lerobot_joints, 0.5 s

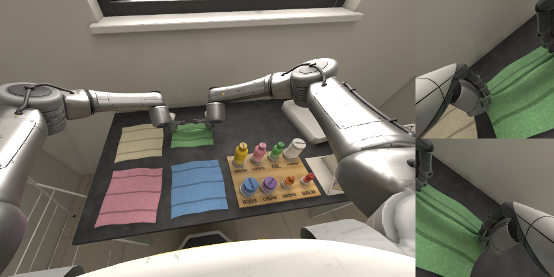R joints 78 36 -97 79 -134 51 -94, 695 -94 57, 0 0 -100, 100 -4 0, 2, tips 18 46 132, 25 65 135, 6 64 135, -11 59 132. L joints 77 37 -96 78 -133 47 -101, 703 95 56, 0 0 -100, -100 5 0, 2, tips 18 -48 131, 24 -67 135, 6 -65 135, -11 -61 132. Torso joints 803. Base. Head -8 52. Camera 132 -10 694, 61 -8 -79, -14 -99 0
{"right_j1.pos": 78.1, "right_j2.pos": 35.9, "right_j3.pos": -97.2, "right_j4.pos": 79.3, "right_j5.pos": -133.5, "right_j6.pos": 51.3, "right_j7.pos": -93.7, "right_grip.pos": 2, "right_thumb_x.pos": 18.0, "right_thumb_y.pos": 46.1, "right_thumb_z.pos": 131.6, "right_index_x.pos": 24.6, "right_index_y.pos": 64.6, "right_index_z.pos": 135.4, "right_middle_x.pos": 6.2, "right_middle_y.pos": 64.0, "right_middle_z.pos": 134.8, "right_ring_x.pos": -11.2, "right_ring_y.pos": 59.3, "right_ring_z.pos": 131.6, "left_j1.pos": 76.9, "left_j2.pos": 36.6, "left_j3.pos": -95.9, "left_j4.pos": 77.5, "left_j5.pos": -132.7, "left_j6.pos": 47.0, "left_j7.pos": -100.9, "left_grip.pos": 2, "left_thumb_x.pos": 18.4, "left_thumb_y.pos": -47.7, "left_thumb_z.pos": 131.1, "left_index_x.pos": 23.7, "left_index_y.pos": -66.6, "left_index_z.pos": 135.5, "left_middle_x.pos": 5.9, "left_middle_y.pos": -65.4, "left_middle_z.pos": 135.1, "left_ring_x.pos": -10.8, "left_ring_y.pos": -60.9, "left_ring_z.pos": 131.9, "t1.pos": 803.0, "forward.pos": 0.0, "left.pos": 0.0, "turn_left.pos": 0.0, "pan.pos": -7.9, "tilt.pos": 52.0}

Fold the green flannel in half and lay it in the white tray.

{"right_j1.pos": 82.6, "right_j2.pos": 39.4, "right_j3.pos": -96.1, "right_j4.pos": 83.9, "right_j5.pos": -128.7, "right_j6.pos": 54.1, "right_j7.pos": -95.9, "right_grip.pos": 0, "right_thumb_x.pos": 21.0, "right_thumb_y.pos": 72.0, "right_thumb_z.pos": 118.5, "right_index_x.pos": 22.1, "right_index_y.pos": 43.2, "right_index_z.pos": 126.7, "right_middle_x.pos": 5.9, "right_middle_y.pos": 54.3, "right_middle_z.pos": 130.6, "right_ring_x.pos": -11.2, "right_ring_y.pos": 59.2, "right_ring_z.pos": 131.6, "left_j1.pos": 81.5, "left_j2.pos": 40.3, "left_j3.pos": -95.0, "left_j4.pos": 82.5, "left_j5.pos": -128.0, "left_j6.pos": 50.1, "left_j7.pos": -102.8, "left_grip.pos": 0, "left_thumb_x.pos": 20.4, "left_thumb_y.pos": -71.2, "left_thumb_z.pos": 118.9, "left_index_x.pos": 21.7, "left_index_y.pos": -45.8, "left_index_z.pos": 127.3, "left_middle_x.pos": 6.0, "left_middle_y.pos": -54.3, "left_middle_z.pos": 131.2, "left_ring_x.pos": -11.8, "left_ring_y.pos": -59.9, "left_ring_z.pos": 130.9, "t1.pos": 803.0, "forward.pos": 0.1, "left.pos": 0.1, "turn_left.pos": 0.0, "pan.pos": -7.9, "tilt.pos": 52.0}
